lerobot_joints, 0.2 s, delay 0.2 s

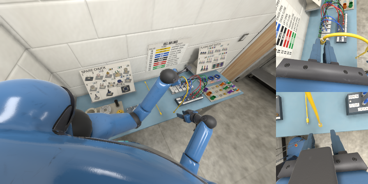R joints 11 -4 118 28 -93 -49, 482 -186 1035, 41 40 -82, 71 -71 1, 45. L joints -29 28 116 -3 -92 146, 603 -60 1273, 71 -33 -62, -67 -57 -47, 12. Torso joints 818. Base. Head 22 55. Camera 95 30 1733, 53 21 -82, 37 -93 0
{"right_j1.pos": 11.2, "right_j2.pos": -3.6, "right_j3.pos": 118.2, "right_j4.pos": 28.4, "right_j5.pos": -92.7, "right_j6.pos": -49.1, "right_grip.pos": 48, "left_j1.pos": -29.1, "left_j2.pos": 27.6, "left_j3.pos": 115.9, "left_j4.pos": -3.4, "left_j5.pos": -92.0, "left_j6.pos": 145.7, "left_grip.pos": 13, "t1.pos": 818.2, "forward.pos": 0.0, "left.pos": 0.0, "turn_left.pos": 0.0, "pan.pos": 22.0, "tilt.pos": 55.0}

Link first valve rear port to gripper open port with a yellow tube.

{"right_j1.pos": 11.4, "right_j2.pos": -3.5, "right_j3.pos": 117.9, "right_j4.pos": 28.6, "right_j5.pos": -92.7, "right_j6.pos": -49.4, "right_grip.pos": 48, "left_j1.pos": -29.3, "left_j2.pos": 27.7, "left_j3.pos": 115.5, "left_j4.pos": -3.6, "left_j5.pos": -91.7, "left_j6.pos": 145.8, "left_grip.pos": 0, "t1.pos": 818.2, "forward.pos": 35.3, "left.pos": -39.6, "turn_left.pos": -0.1, "pan.pos": 21.9, "tilt.pos": 55.0}
